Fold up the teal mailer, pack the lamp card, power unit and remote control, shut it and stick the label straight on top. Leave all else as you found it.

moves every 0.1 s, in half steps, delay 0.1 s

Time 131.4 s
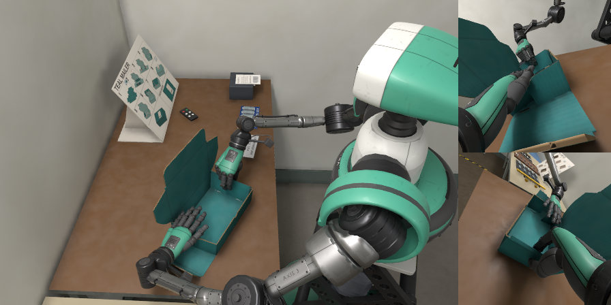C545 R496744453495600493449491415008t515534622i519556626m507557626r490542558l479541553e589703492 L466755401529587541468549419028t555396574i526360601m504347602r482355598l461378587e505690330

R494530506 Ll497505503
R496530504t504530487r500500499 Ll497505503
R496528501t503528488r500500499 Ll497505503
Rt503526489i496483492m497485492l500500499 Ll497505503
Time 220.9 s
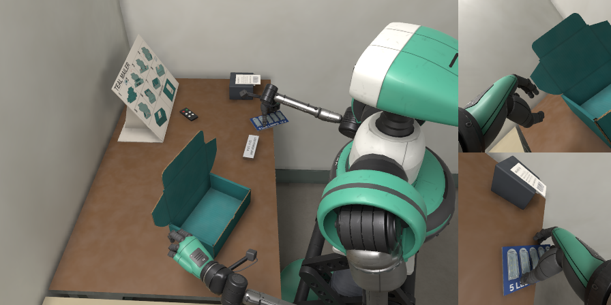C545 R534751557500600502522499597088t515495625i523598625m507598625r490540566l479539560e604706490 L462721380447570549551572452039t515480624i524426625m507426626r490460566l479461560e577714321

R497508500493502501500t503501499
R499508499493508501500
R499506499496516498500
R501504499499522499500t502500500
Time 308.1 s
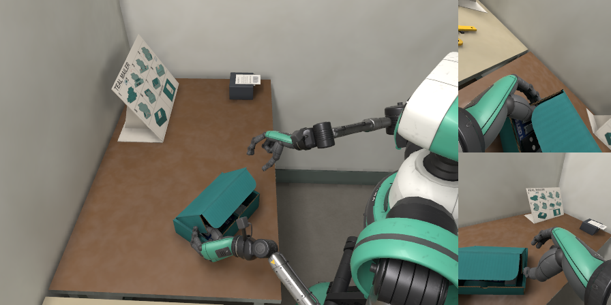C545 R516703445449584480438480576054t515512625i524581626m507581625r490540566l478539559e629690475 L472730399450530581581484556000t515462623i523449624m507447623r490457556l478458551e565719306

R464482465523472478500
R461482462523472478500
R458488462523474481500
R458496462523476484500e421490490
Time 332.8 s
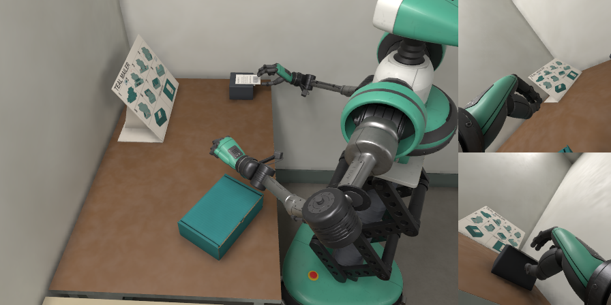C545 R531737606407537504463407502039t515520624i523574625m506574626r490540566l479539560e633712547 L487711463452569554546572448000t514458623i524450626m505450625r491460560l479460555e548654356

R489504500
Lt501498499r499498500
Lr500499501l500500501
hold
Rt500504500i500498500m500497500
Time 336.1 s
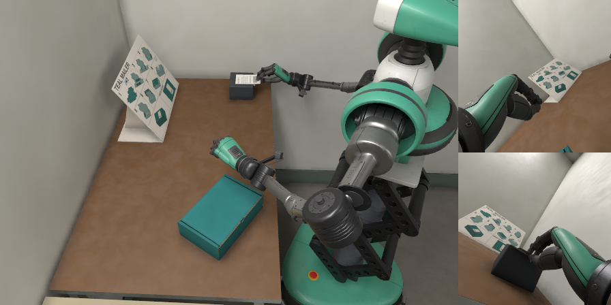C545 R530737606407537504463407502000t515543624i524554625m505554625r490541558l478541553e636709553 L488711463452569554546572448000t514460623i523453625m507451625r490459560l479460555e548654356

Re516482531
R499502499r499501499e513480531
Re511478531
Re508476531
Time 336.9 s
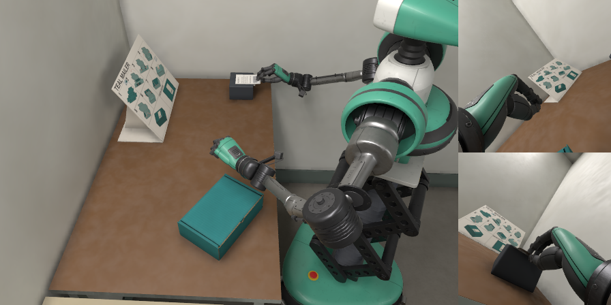C545 R530737606407537505463407502000t515543624i524554625m505554625r490543556l478541551e640700564 L488711462452569554546572448000t514460623i523453625m507450625r490459560l479460555e548654356

Re495474527
R497502497i497490495e494474525
R497504497e492474524
Re490474524
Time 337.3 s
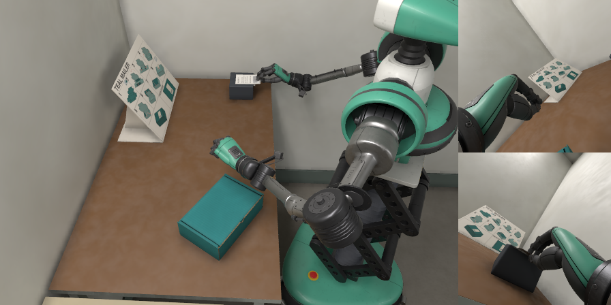C545 R530737606407537505463407502000t514543624i523554625m505554625r490543556l478541551e639694569 L488711462452569554546572448000t514460623i523453625m507451625r490459560l479460555e548654356

Re487474521
R499496499 L497500506499504499500
R500482497 L493502518496512498500e507528499
R503466497 L492502530490520498500
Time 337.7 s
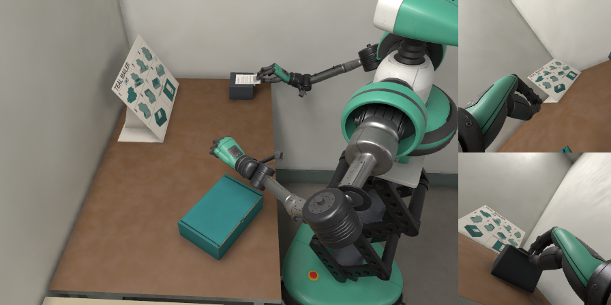C545 R530735606407537505463407502000t514543624i523553624m505553625r490543556l478541551e639690573 L487711464455570555544571445000t514460623i523453625m507451625r490459560l479460555e548656356

R506454497 L492504532489522497500
R511444497 L492500535490524498500
R514432500 L494502537492524497500
R514426500 L492504535492522497500
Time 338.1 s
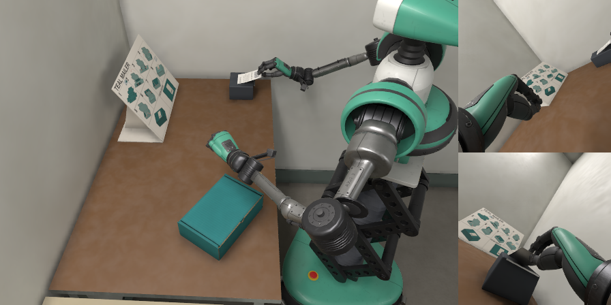C545 R531725605407537505463407502000t514543624i523553624m505553625r490543556l478541551e647684576 L486712471465575556535566434000t514460623i523453625m507451625r490459560l479460555e549668358

R513424499e542448524 L489506532492522497500e519600537
R509434486500500500500 L491506531490522498500e509586541
R499450465499504501500 L494504534490524498500
R487472440497508500500 L494502537490524498500
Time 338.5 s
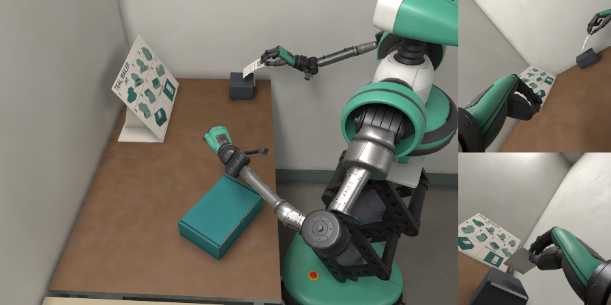C545 R533711602407537506463407502000t514543624i523553624m505553625r490543556l478541551e655676580 L484714478475580555525560424000t514460623i523453625m507451625r490459560l479460555e550684366

R478490419497512500500 L492502538492524497500
R472498405499514501500 L492502535490522496500
R470502399499514501500 L492504535489522497500
R468502400500514500500 L492504535490524498500
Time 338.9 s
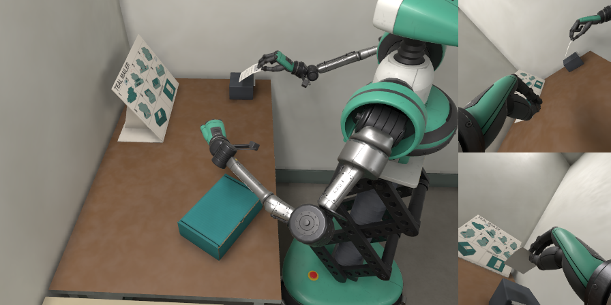C545 R527710585408537514463407507000t514543624i523553624m505553625r490543556l478541551e656682576 L483715485486584552513554417000t514460623i523453625m507451625r490459560l479460555e544688376

R468502400500516500500e482558467 L492504535490524498500
R470502402500516500500 L492502535490522498500
R470502402500514500500 L494502537490522498500
R470502402500514500500 L494502537492522497500
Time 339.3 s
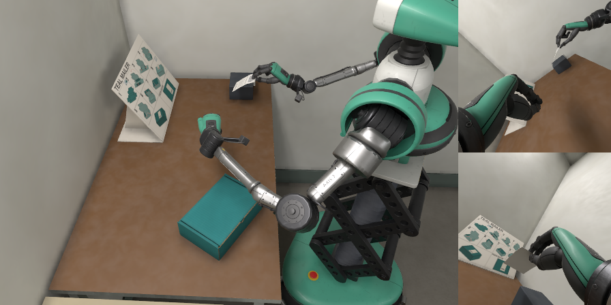C545 R520711565410538524464407512000t514543624i523553624m505553625r490543556l478541551e652695568 L482716492495588548500548412000t514460623i523453625m507451625r490459560l479460555e537690387

R468502400500516500500 L491504537492522497500
R470502402499516501500 L491504537490522498500
R470502402499514501500 L492504535490524498500
R470502402500514500500e448546428 L494502537490524498500
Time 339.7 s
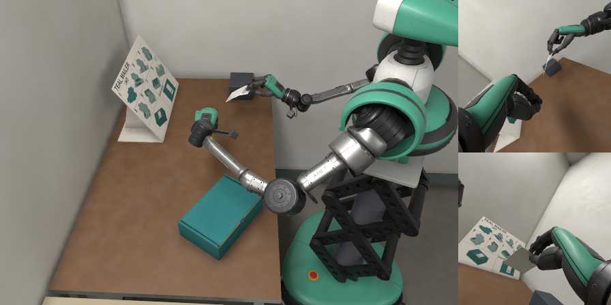C545 R514712545413537533466407517000t514543624i523553624m505553625r490543556l478541551e643708555 L480717499504591542486542411000t514460623i523453625m507450625r490459560l479460555e530689400

R468502400500516500500e444540424 L494504537490522498500
R468502400500516500500 L494502531490518498500
R470504402499514501500 L497502517494510500500
R475500419499512501500
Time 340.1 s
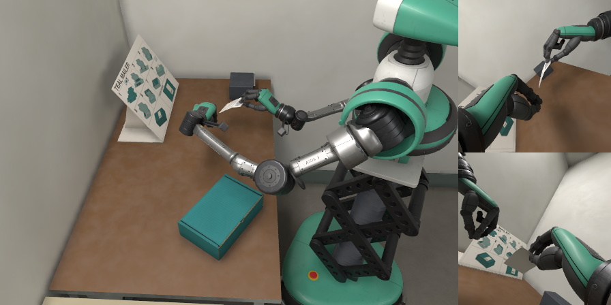C545 R507713526417537542469407521000t514543624i523553624m505553625r490543556l478541551e631715538 L479718505510593536475537411000t514460623i523453625m507450625r490459560l479460555e526685412

R487498454
L500498497
hold
hold
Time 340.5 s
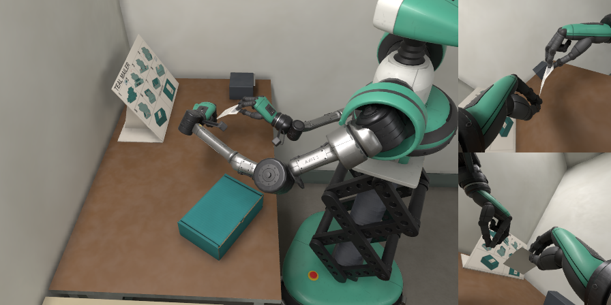C545 R505712520419537545470407522000t514543624i523553624m505553625r490543556l478541551e628716533 L479718505510593536475537411000t514460623i523453625m507450625r490459560l479460555e526685411

hold
hold
B499502500
B498506499
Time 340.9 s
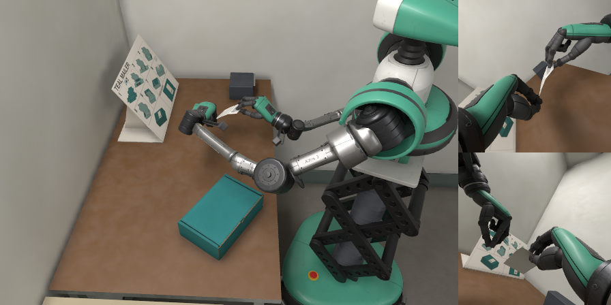C545 R505712520419537545470407522000t514543624i523553624m505553625r490543556l478541551e628716533 L479718505510593536475537411000t514460623i523453625m507450625r490459560l479460555e526685411

B496511498
Lt501497499 B493515497
B491520496
B490525496
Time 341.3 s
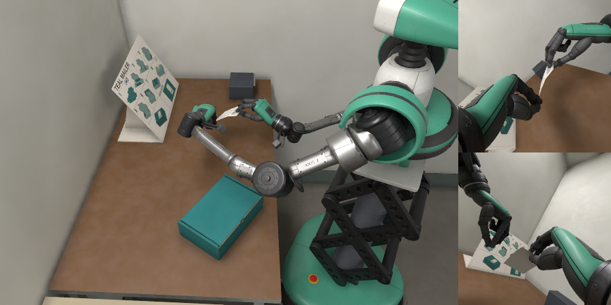C545 R505713515419537545470407522000t514543624i523553624m505553625r490543556l478541551e628716526 L479718500510593536474537411000t514460623i523452625m507450625r490459560l479460555e525685406

B488529495
B486533494
R500500497 B485537493
B484540493
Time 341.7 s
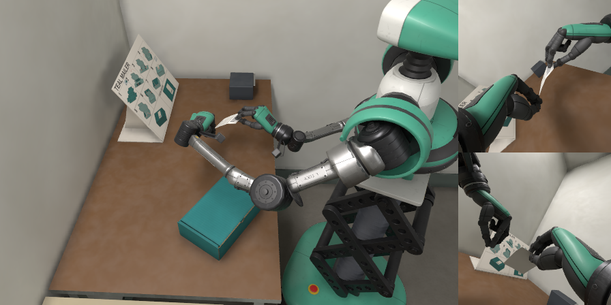C545 R504712502420537546470407523000t514543624i523553624m505553625r490543556l478541551e627716512 L478718488511593536473537411000t514460623i523452625m507450625r490459560l479460555e522685393

B482542492
B481545492
B480548492
B480549491
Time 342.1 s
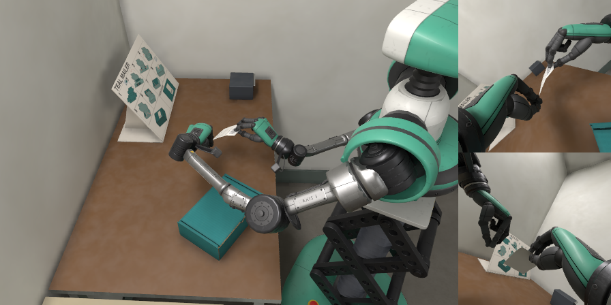C545 R503713485421537548471407523000t514543624i523553624m505553625r490543556l478541551e626716492 L476718471512593535471537412000t514460623i524452625m507450625r490459560l479460555e519685376

B479550491
B479551491
B479552491
B479551490
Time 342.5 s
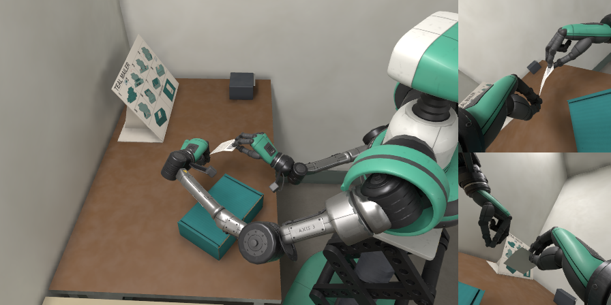C545 R501712466422537550471407524000t514543624i523553624m505553625r490543556l478541551e624716470 L474718452513593535469537413000t514460623i524452625m507450625r490459560l479460555e514685356

B479550491
Li500499500 B479549491
Rt502518493i498490496m500489494 B480548492
B481546492
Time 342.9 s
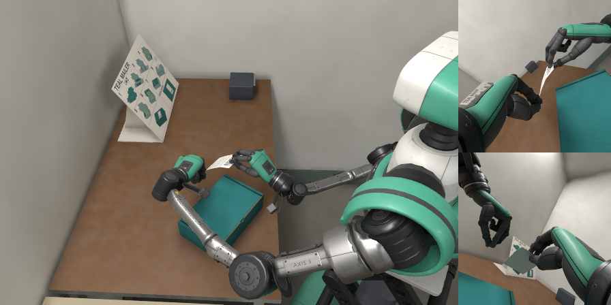C545 R499712447423537552472407525000t514543624i523553624m506553625r490543556l478541551e622716448 L471718434514593535466537414000t514460623i523453625m507450625r490459560l479460555e509685337

B483543492
B484540492
B485537494
B486533494
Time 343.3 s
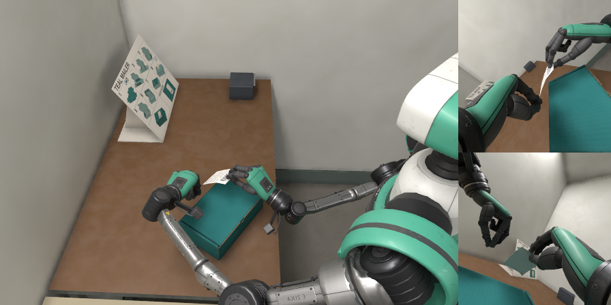C545 R496713431424537554472407525000t514543624i523553625m506553625r490543556l478541551e620716430 L468718419514593535465537414000t514460623i523453625m507450625r490459560l479460555e504685321

B487529495
B489525495
B491521497
R500500503 B494516497
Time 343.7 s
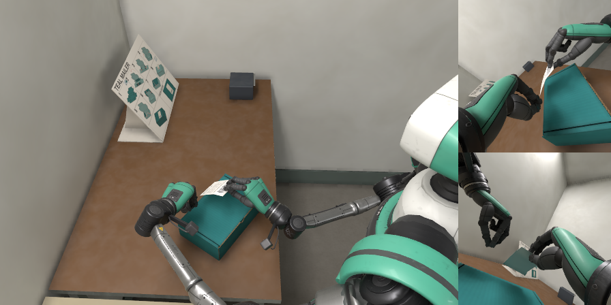C545 R495712421425537555473407526000t514543624i523553625m506553625r490543556l478541551e618716418 L467718410515593535464538415000t514460623i523453625m507450625r490459560l479460555e501685311

Li501498500 B495511498
B497506499
hold
hold
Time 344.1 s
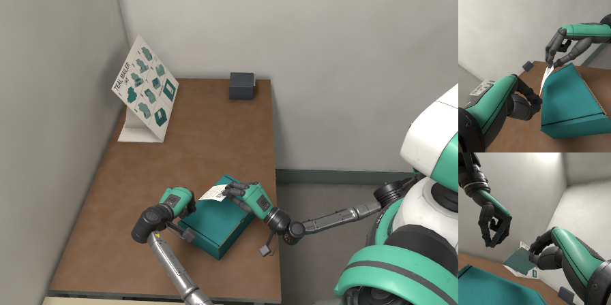C545 R494712418425537555473407526000t514543624i523553625m506553625r490543556l478541551e617716415 L466718407515593534463537415000t514460623i523453625m507450625r490459560l479460555e500685308

hold
Lt500498499
hold
hold
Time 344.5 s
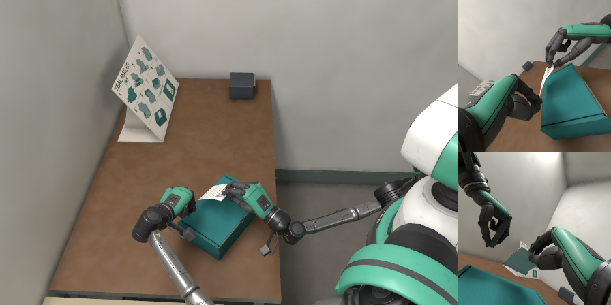C545 R494713419425537555473407526000t514543624i523553625m506553625r490543556l478541551e618716415 L466718407515593534463537415000t514460623i523453625m507451625r490459560l479460555e500685308

hold
hold
R503518503503496497500 L507502513
R504538504507494496500 L515506524
R504544504507494496500 L519508532
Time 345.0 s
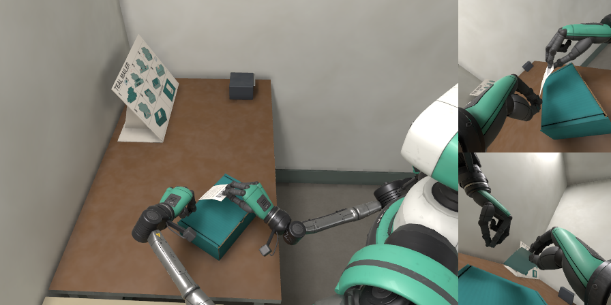C545 R494715419425537555471407524000t514543624i523553625m506553625r490543556l478541551e619716416 L467718409515593534463537415000t514461623i523453625m506451625r490459560l479460555e500686310

R503536503504496499500 L519508532
R504528499501498499500 L521506530
R506524494 L519506529
R507520493 L521506530500502500500
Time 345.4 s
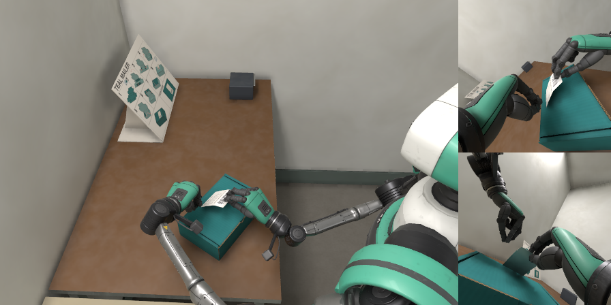C545 R495722419424537554470407521000t514543624i523553625m506553625r490543556l478541551e619716416 L471720415515593534463537415000t514461623i523453625m506451625r490459560l479460555e501686314

R509516495 L518508530
R507516496 L519508532
R507514496 L518508530
L521506530
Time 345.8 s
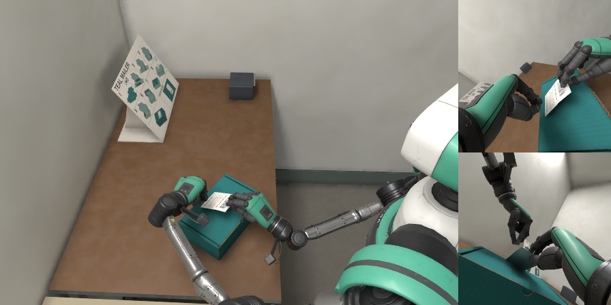C545 R497726418424537554469407521000t514543624i523553625m506553625r490543556l478541551e620716416 L475722421515593534463537415000t514461623i523453625m506451625r490459560l479460555e502687318

L518506527
L512504519t501497500
hold
hold
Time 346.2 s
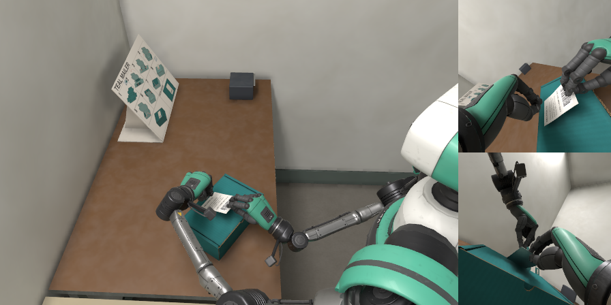C545 R497726418424537554469407521000t514543624i523553625m506553625r490543556l478541551e620716416 L478723426515593534463537415000t514461623i523453625m506451625r490459560l479460555e503687321

hold
hold
R500500500
R501502499497500497500 L503506503
R501506499492498489500 L507520507t500497499
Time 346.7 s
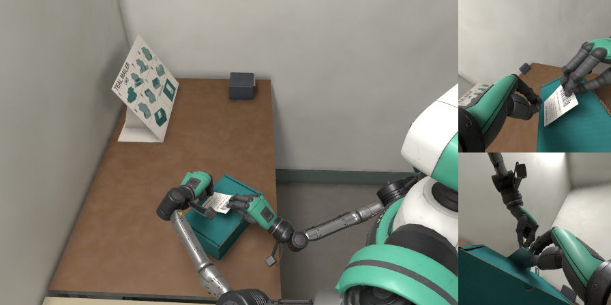C545 R497726418424537554469407521000t514543624i523553625m506553625r490543556l478541551e620716415 L478723426515593534463537415000t514460624i523453625m507451625r490459560l479460555e503687321

R501510499489498483500 L510530510
R501510499488500481500e509502497 L510532510
R501508499490500487500e506502497 L507532507
R501502499496500493500e501500499 L504530504
